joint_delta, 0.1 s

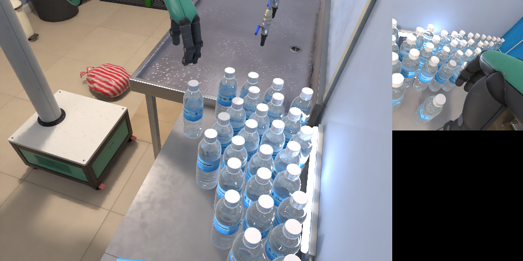R joints 14 47 80 -18 -94 24, 810 -236 303, 0 0 -100, 71 -71 0, 77, tips 21 9 153, 30 107 155, 5 106 155. Camera 1055 -867 724, -21 64 -74, 95 33 2

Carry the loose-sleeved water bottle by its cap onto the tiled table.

done
